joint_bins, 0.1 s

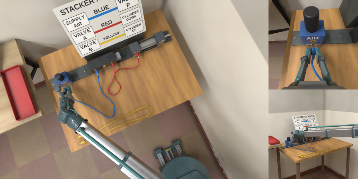R joints -31 83 235 237 -30 -46 45, 1003 478 62, 71 0 -71, 0 -100 0, 15. Torso joints 580. Base. Camera 693 171 1090, 14 -6 -99, -41 -91 0

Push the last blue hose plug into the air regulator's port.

128 128 129 129 128 128 128 0 128 128 128 128
